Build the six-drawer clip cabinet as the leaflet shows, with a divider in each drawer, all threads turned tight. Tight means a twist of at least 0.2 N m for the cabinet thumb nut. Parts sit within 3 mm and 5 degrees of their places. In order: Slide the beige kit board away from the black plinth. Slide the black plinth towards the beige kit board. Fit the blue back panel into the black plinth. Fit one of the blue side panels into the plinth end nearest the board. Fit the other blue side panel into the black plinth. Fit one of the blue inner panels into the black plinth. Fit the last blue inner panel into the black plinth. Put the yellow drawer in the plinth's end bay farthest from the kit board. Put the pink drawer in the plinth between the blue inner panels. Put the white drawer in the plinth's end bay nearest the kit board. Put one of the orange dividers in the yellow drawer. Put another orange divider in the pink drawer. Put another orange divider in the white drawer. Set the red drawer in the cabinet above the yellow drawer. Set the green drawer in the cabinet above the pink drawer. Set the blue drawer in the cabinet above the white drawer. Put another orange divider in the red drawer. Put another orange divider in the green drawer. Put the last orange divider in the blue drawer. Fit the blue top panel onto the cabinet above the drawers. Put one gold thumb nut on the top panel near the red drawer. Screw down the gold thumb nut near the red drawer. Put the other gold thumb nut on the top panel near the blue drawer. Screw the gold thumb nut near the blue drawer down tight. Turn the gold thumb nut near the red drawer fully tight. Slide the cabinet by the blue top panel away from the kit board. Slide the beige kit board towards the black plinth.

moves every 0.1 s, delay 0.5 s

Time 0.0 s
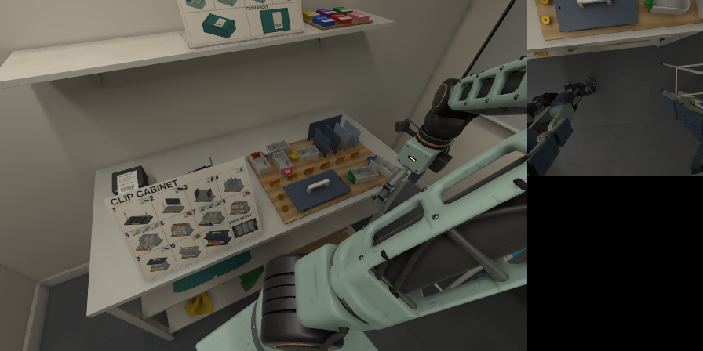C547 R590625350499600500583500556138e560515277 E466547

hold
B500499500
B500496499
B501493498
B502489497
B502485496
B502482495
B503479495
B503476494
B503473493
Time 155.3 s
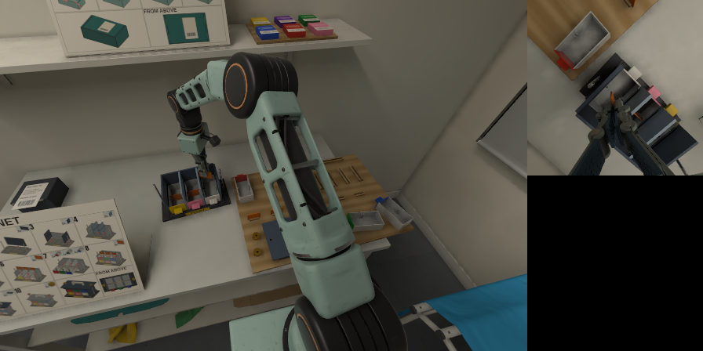C547 R445652394500600499480499402002e497543336 E488547

R502518501
R501523501500499500500
R500522500500497500500
R500514500500489500500
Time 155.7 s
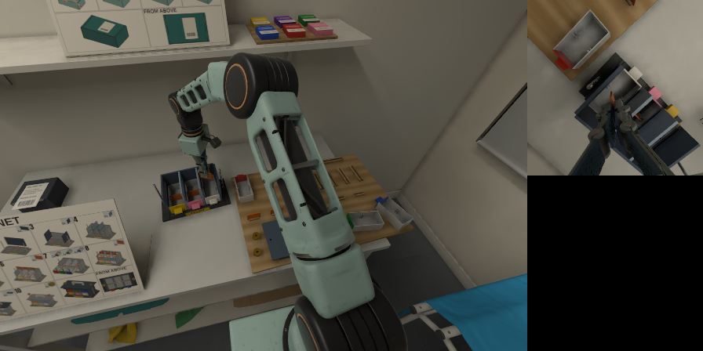C547 R445653394500600499481499402002e498543336 E488547

R500506500500481500500
R500502500500475501500
R500502500500472500500
R500502500500475500500e508504505
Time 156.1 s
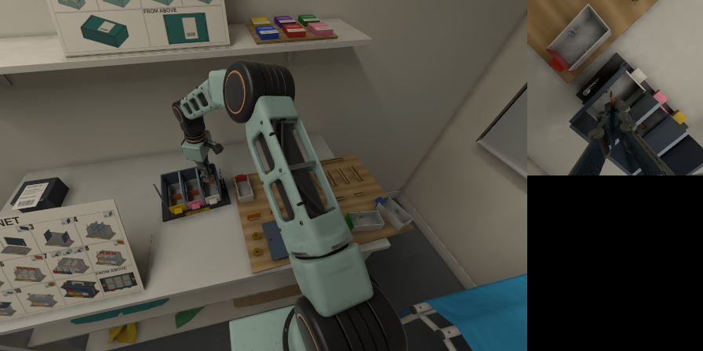C547 R445661394500600499482499402002e496547338 E488547

R500501500500484500500
R501500500500492500500
R500500500500497500500
hold
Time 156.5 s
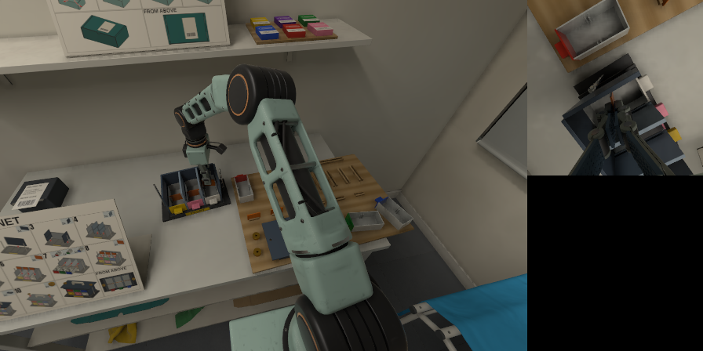C547 R445663394500600499522499402002e498549340 E488547

hold
hold
R500502500
R500504500
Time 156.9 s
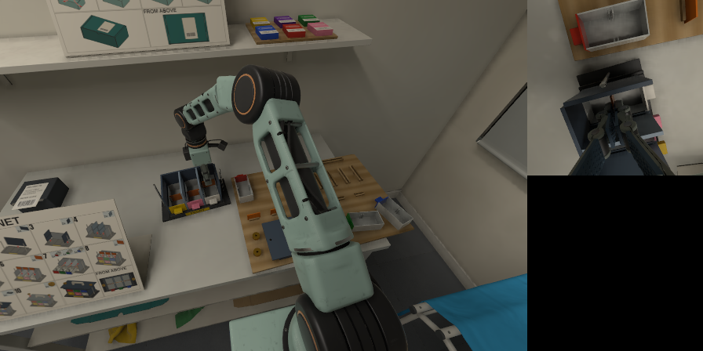C547 R445663394500600499533499406002e500549341 E488547

R500506500
R500505500
R500505500
R500505500
R500506500
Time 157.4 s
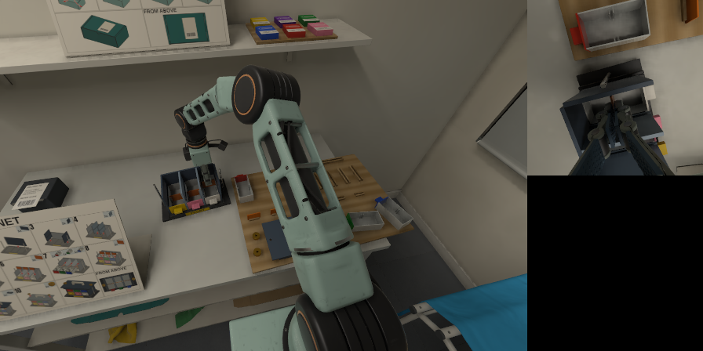C547 R445664394500600499533499406002e500550341 E488547

R500506500
R500505500
R500505500
R500505500
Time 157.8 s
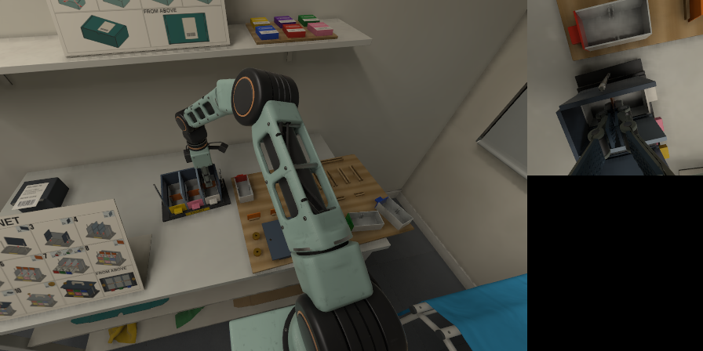C547 R445667394500600499533499406002e499551341 E488547

R500505500
R500505500
R500505500
R499504500
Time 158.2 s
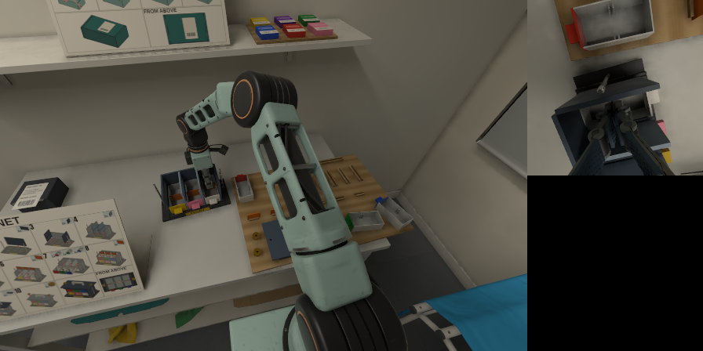C547 R445669394500600499533499406002e499552342 E488547

hold
hold
R501500500500500500510
hold
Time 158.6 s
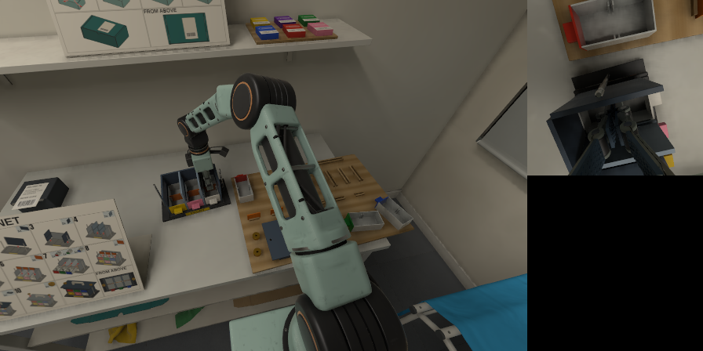C547 R445671394500600499533499406002e498554342 E488547

R500500500
hold
hold
hold
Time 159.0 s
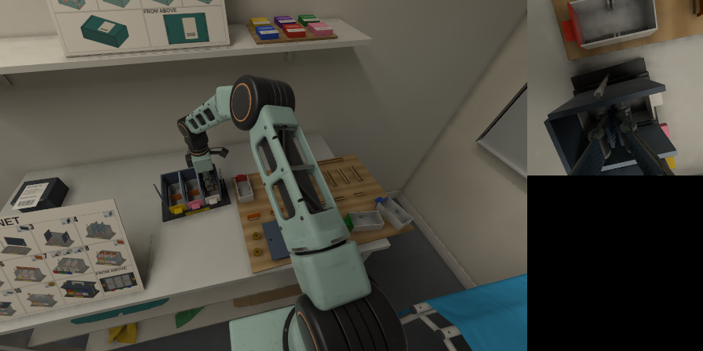C547 R445671394500600499533499406005e498554342 E488547

R500490500
R500477500
R501461500500498500500
R502452500499493500528e511478491
R504456500499483500500e514483494
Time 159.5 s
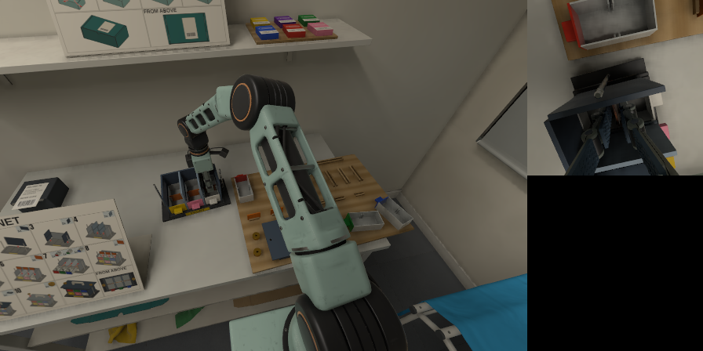C547 R445671394500600499533499406016e498554342 E488547

R507467501499474500500e515489498
R507482501498468500500e513497502
R508495501498467500500e511503505
R508502501498466500500e511505506
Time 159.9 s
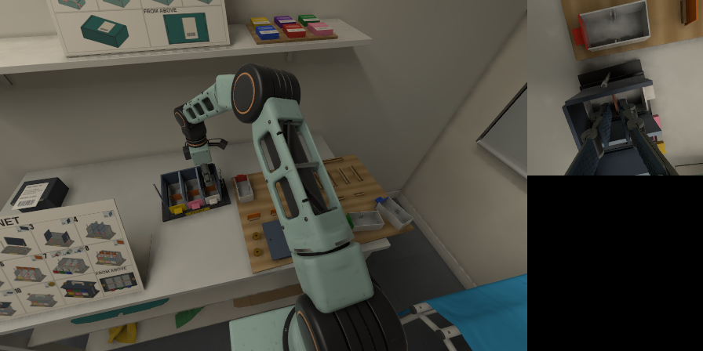C547 R446657394500600499537499407019e501546339 E488547

R508502501499466500500e511505506
R508500501499467500500e511505505
R508501500498467500500
R507501501498467501500
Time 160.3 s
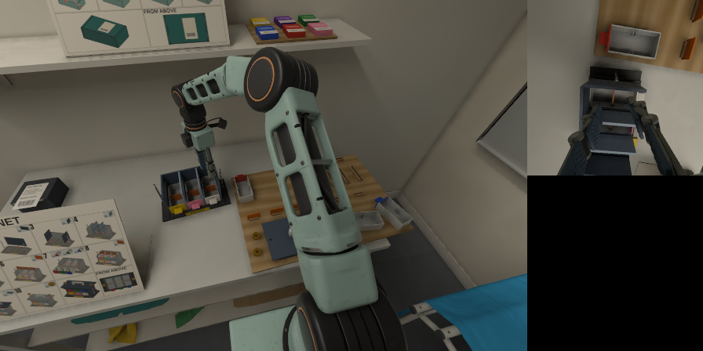C547 R449647395500600497578498437044e507543339 E488547

R508501501499467501500
R508501501499466501500
R508501501498467501500
R507501501498467501500e512508506
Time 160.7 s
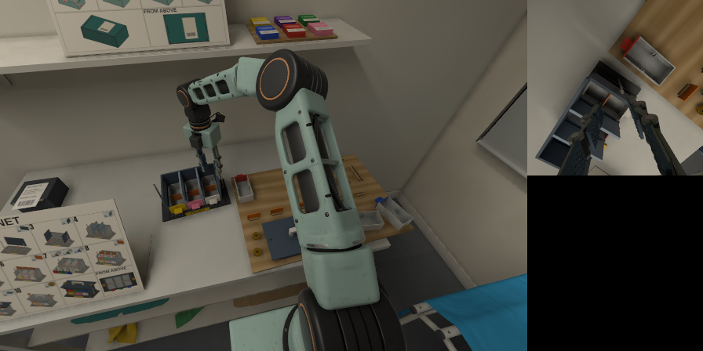C547 R452647395501600496597498476044e512546342 E488547

R509501501498466501500
R508500501498466502500
R508501501498467502500
R507501500498467502500
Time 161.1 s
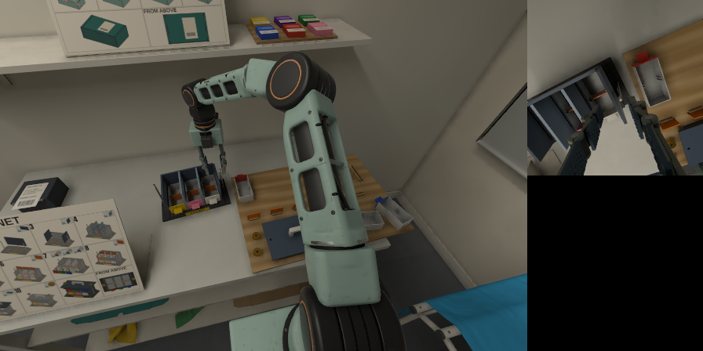C547 R455648395501600495597500526044e516548343 E488547

R507501500498467502500e511508504
R508501501498467502500e511508504
R508501501498467502500e510507503
R508500501498467503500e510507503
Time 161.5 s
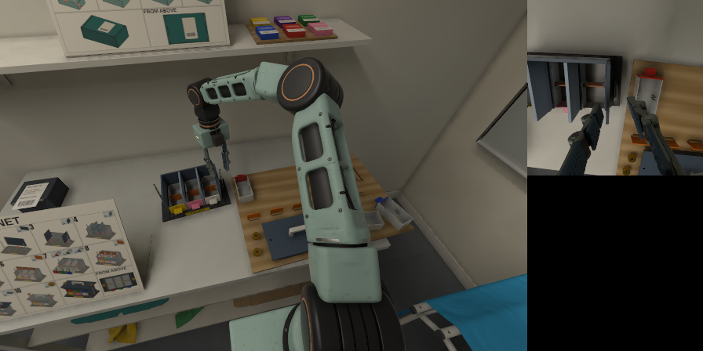C547 R459648396502600493572504569044e521551345 E488547

R508501501498467503500e510507503
R508501501498467503500e509507503
R508501501498467502500e509508503
R507501500498467503500e508508503
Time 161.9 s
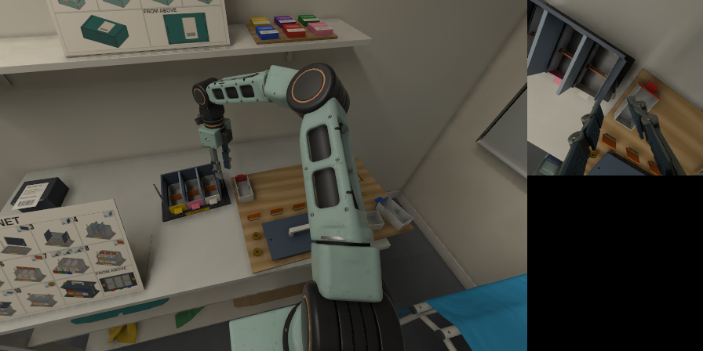C547 R463648396502600491523508597044e525554347 E488547

R507501501498467503500e508507502
R508501501498466503500e508507502
R508501501498467503500e508507502
R508500501498467504500e509507502
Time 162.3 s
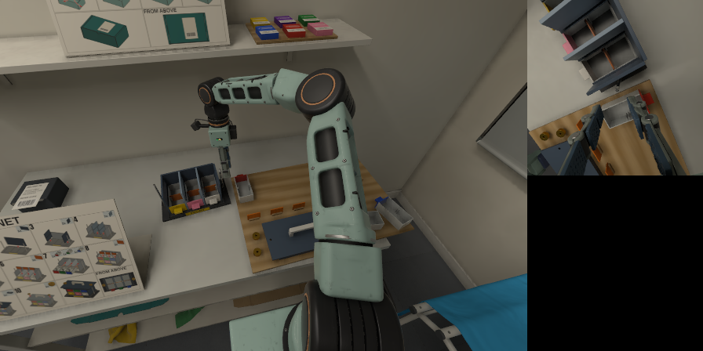C547 R466649396503599489474511596044e529557349 E488547

R508501500498467504500e508507502
R508501500498467504500e507508503
R508501501498468504500e508508502
R507501502498467504500e506508502
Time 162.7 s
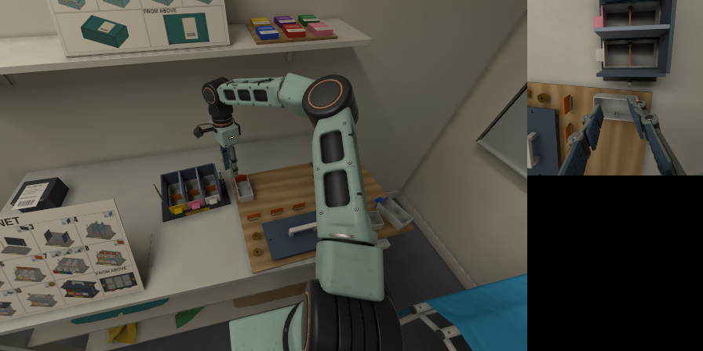C547 R470649397503599488430511571044e533560350 E488547

R507503503498467504500e505509502
R505509511498467504500e498516505
R504518521497469504500
R498527532498476503500
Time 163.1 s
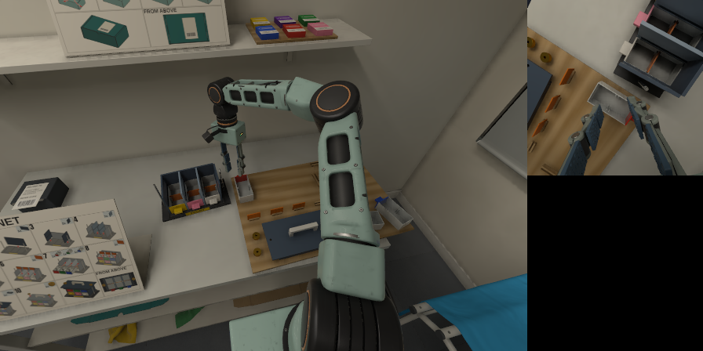C547 R473650397503599486405507529044e536564350 E488547

R494532537499486502500
R493529533500493501500
R495520523
R497510513
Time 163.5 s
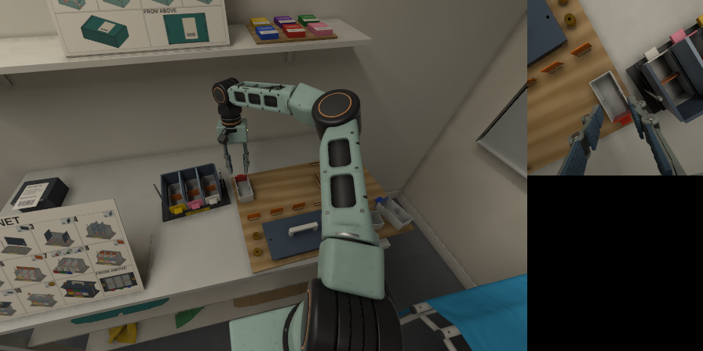C547 R475655404504599484402501482044e535571352 E488547

hold
hold
hold
R501507499501500500500
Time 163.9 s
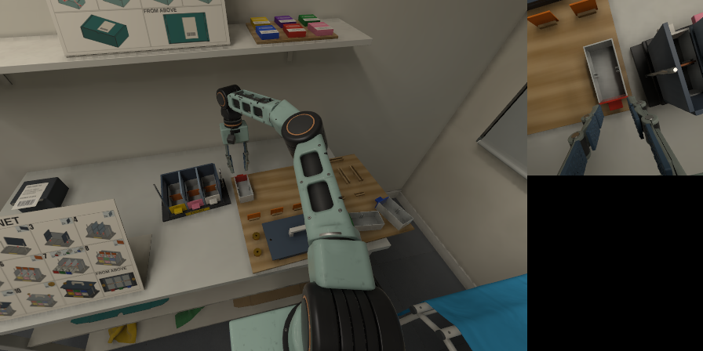C547 R473666416504598483404499473044e520584355 E488547

R502514498
R502518498501501500500
R500518498
R501518497
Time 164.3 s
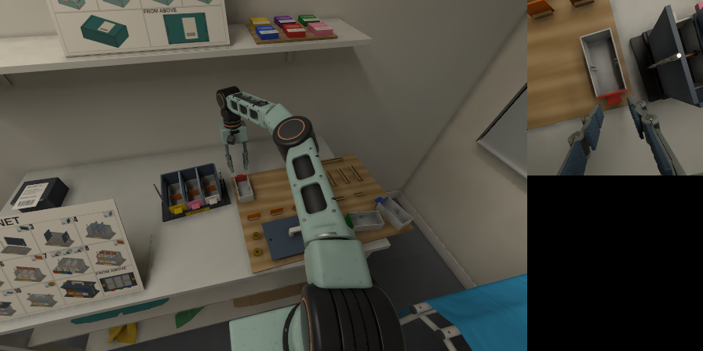C547 R473666416504599484404499473044e518585355 E488547

R501515498
R501509499
R500503500
hold
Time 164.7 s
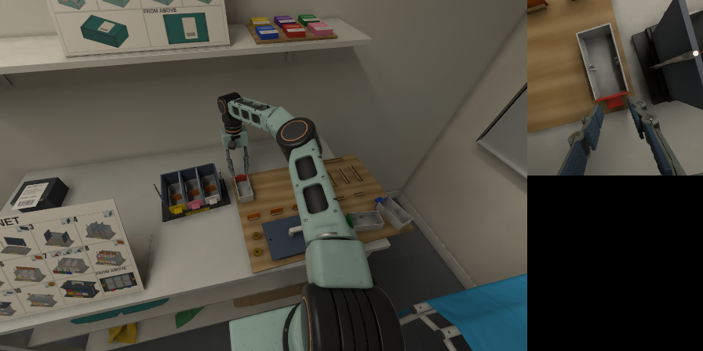C547 R473674415504599485404500474044e521587355 E488547

R500500500500500500460
R500500500500500500460
R500500500500500500460
R500500500500500500463
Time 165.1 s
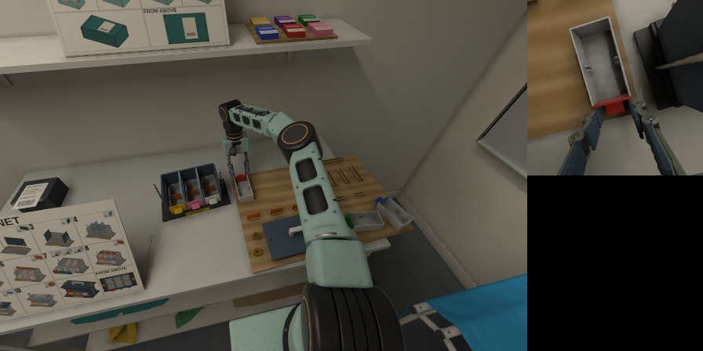C547 R474677415504599485404500474044e521589355 E488547

hold
hold
hold
hold
R500488500e504498500
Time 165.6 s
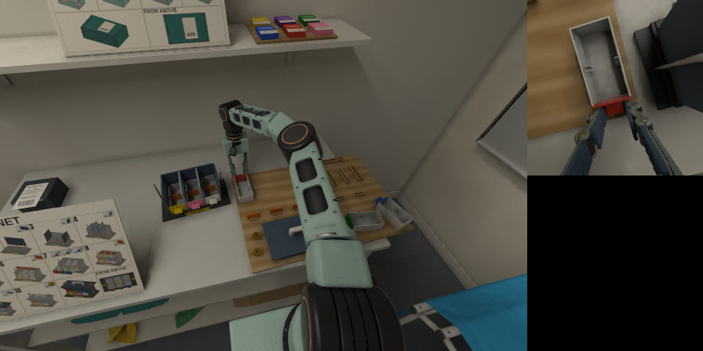C547 R474677415504599485404500474027e521589355 E488547

R500474500e505490500
R499458498500502500500
R497448493500506499500
R494444485501514498500
